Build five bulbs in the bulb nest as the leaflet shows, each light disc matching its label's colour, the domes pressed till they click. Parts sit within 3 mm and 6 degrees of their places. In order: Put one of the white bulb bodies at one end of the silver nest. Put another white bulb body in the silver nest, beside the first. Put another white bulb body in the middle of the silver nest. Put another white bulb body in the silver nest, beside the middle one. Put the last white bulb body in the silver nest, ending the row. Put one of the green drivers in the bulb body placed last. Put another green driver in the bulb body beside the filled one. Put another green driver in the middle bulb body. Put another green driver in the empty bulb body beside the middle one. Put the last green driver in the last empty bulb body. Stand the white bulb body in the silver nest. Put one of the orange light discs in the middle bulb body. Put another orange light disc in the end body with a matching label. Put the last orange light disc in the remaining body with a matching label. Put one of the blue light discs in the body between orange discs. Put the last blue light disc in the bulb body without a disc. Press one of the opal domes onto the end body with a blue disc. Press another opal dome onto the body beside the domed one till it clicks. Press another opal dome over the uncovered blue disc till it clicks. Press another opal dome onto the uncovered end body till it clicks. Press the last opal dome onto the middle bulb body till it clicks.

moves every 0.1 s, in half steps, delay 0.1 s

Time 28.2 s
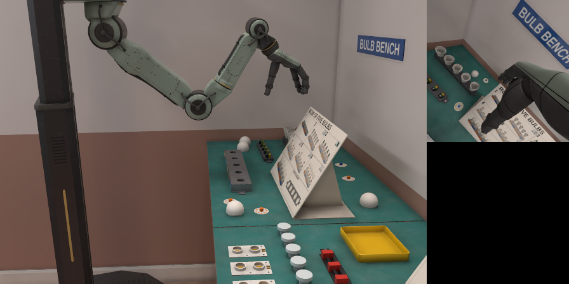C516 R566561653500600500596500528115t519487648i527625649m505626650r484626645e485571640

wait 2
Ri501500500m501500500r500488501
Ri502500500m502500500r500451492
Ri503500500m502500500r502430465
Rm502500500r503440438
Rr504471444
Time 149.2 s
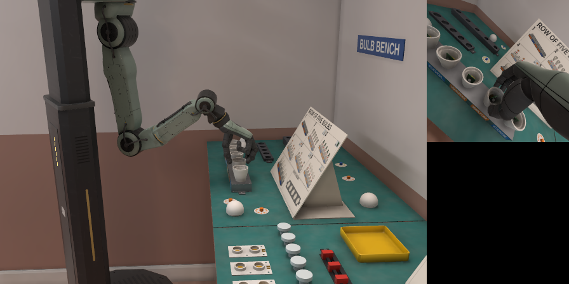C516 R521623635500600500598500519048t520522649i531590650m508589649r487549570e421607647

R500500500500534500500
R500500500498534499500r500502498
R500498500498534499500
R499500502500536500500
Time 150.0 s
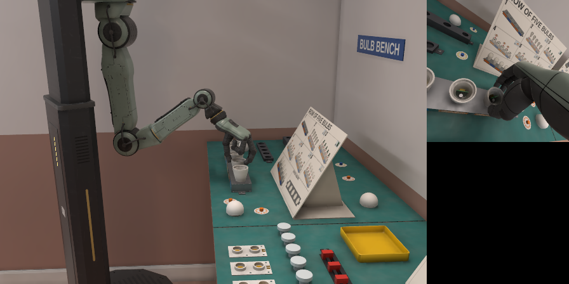C516 R521623635500600500594500465048t519522649i531590650m508589649r487552567e416607649

R500500500498534499500
R500500500498534499500
R499500502500534500500
R500500500499534502500
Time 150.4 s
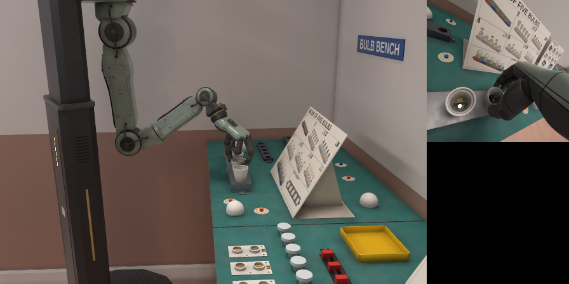C516 R521623635501600500581499442048t519522649i531590650m508589649r487552567e418607649

R500498500499532502500
R502498501500520500500
hold
hold
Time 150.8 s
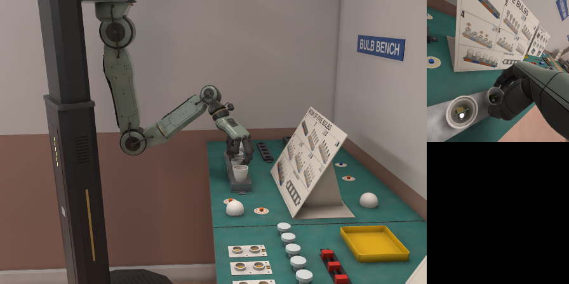C516 R521623635501600500569500427048t519522649i531590650m508589649r487552567e421607650

hold
R498500499
R496502499t500510499i500495499m500495499
Rt500503500i500498500m500498500
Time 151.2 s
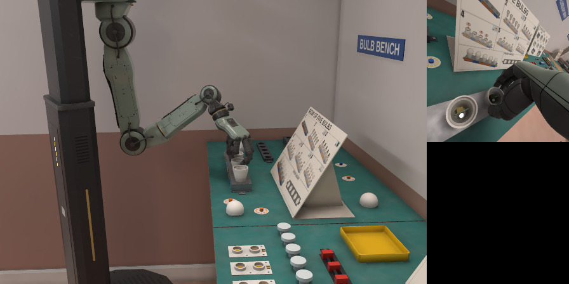C516 R521623635500600500569500427048t519522649i531590650m508589649r487552567e421607650

Rt500499500i500501500m500501500
hold
Ri500501500m500501500
Rt500499500i500501500m500501500
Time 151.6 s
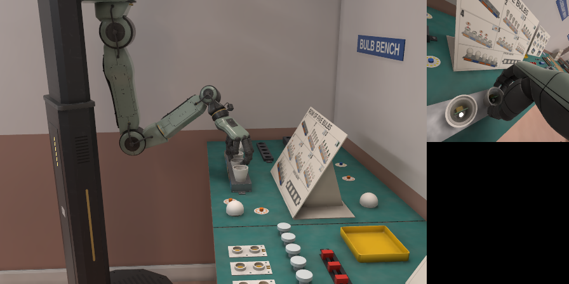C516 R521623635500600500569500428051t519520649i531591650m508590650r487552567e421607650

Rt500497500i500503500m500503500
Rt500493500i500507500m500508500r500498504
Rt500494500m500507500r500497507
Rt500497500r500497509
Ri500501500r500499507
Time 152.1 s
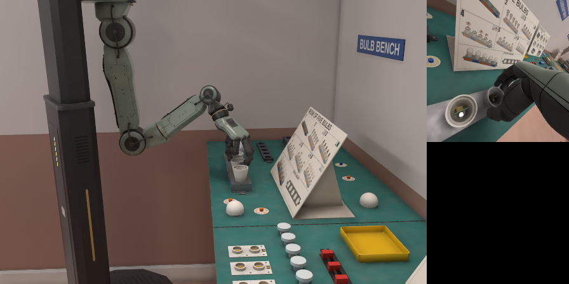C516 R521623635500600500569500428063t519515649i531597650m508597650r487550571e421607650

Rr500500505
Rr500500503
hold
Rr500500501
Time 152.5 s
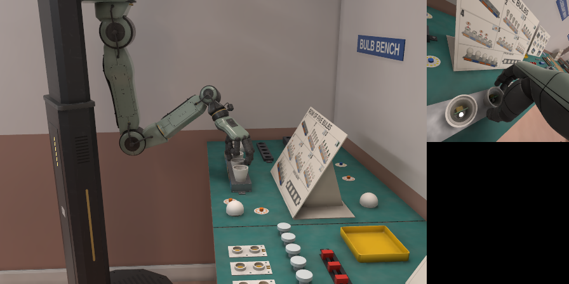C516 R521623635500600500569500428065t519514649i531598650m508598650r487549579e421607650

Rr500500501
hold
R500498500
R500486500
R500474500
R500470500
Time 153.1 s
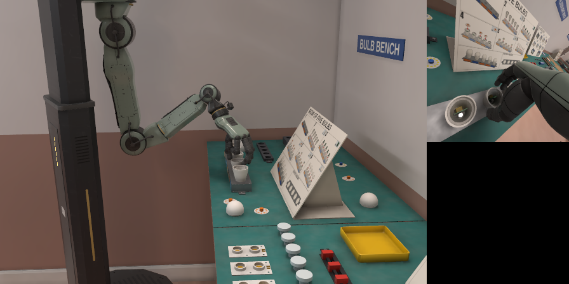C516 R521621635500600500569500427065t519514649i531598650m508598650r487549580e421607650

R500470500
R500482500
R500494500
hold
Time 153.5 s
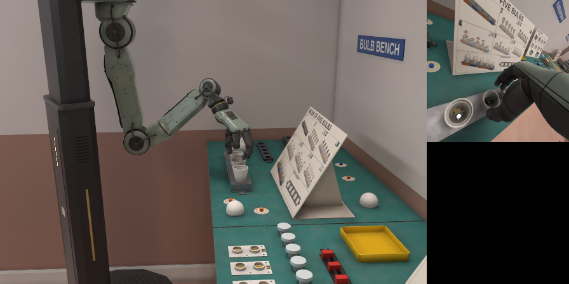C516 R521616635500600500569500427065t519514649i531598650m508598650r487549580e425607650

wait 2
Rt500497501i498504501m500494498
Rt500489501i495513501m499479487
Rt500480500i493520500m499463467
Rt500477498i491518498m500462453
Ri493514497m502477456
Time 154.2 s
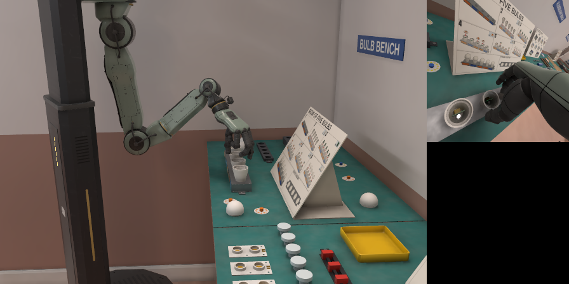C516 R521616635500600500569500428070t519504650i526611651m505575635r487549580e425607650

Rm502492474
Rm500499489
Rm500500496
hold
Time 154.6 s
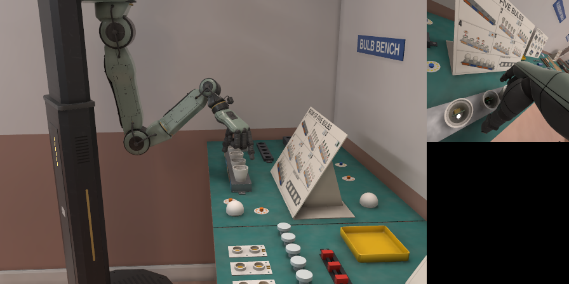C516 R521616635500600500569500428082t519487648i520625648m508553592r487549580e425607650

hold
hold
R506496472500498500500t500505501i500495501
R512494443t500508501i500491502
R517492417500496500500t500511501i500489501
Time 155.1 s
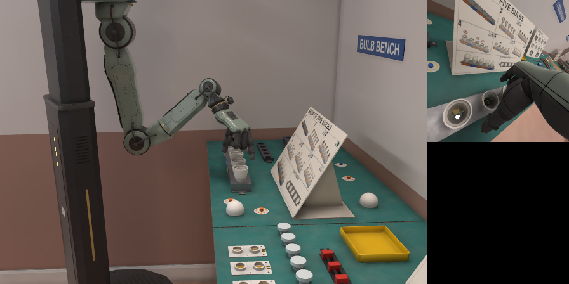C516 R521616632500600500569499428081t519488648i520624649m508553590r487549580e425607649

R521490399498494499500t500511500i500489500
R521490393499492497500t500511500i500490500
R521490393497492497500t500511500i500490500
R521488393497492497500t500509498i500489495
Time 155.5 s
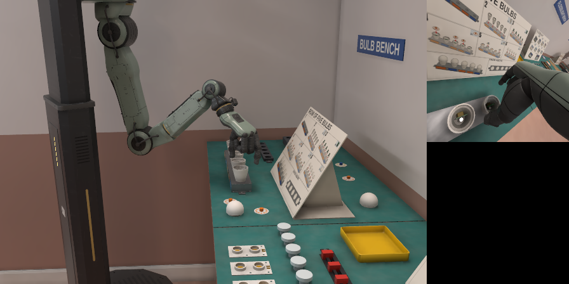C516 R525614612501600500573500431059t519503649i520609650m508553590r487549580e431606645

R521488393497492497500t500510492i500489489
R523494393497490497500t502511484i502490484
R523502393497490497500t502510482i502491485
R521520397497492497500i502491491
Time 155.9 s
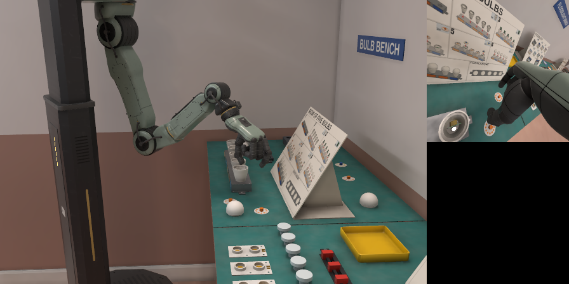C516 R530612588502600499577498437037t520517641i520594639m508553590r487549580e439603636

R518542407497492497500t501506495i501491497
R514570431496494499500t500508499i501490500
R510588455496494499500t501510500i501495500
R505580479497496497500i501495500
